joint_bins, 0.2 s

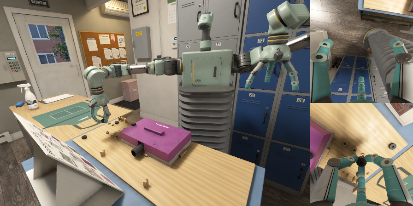R joints 87 82 -84 96 -128 113 -95, 404 -538 118, 1 -1 -100, -30 -95 0, 20, tips 0 -18 146, 16 9 146, -15 9 146. L joints 127 52 -97 127 -97 115 -41, 344 223 287, 0 0 -100, 21 -98 0, 142, tips 0 82 147, 71 -41 147, -71 -41 147. Torso joints 369. Base. Camera 1006 -72 445, -91 -25 -34, -24 97 -7

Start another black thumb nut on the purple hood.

131 116 123 141 130 125 86 9 128 128 128 128 128 128 128 128 128 127 128 128 129 127 127 129 255 128 128 128 128 128 128 128 128 128 130 128 128 128
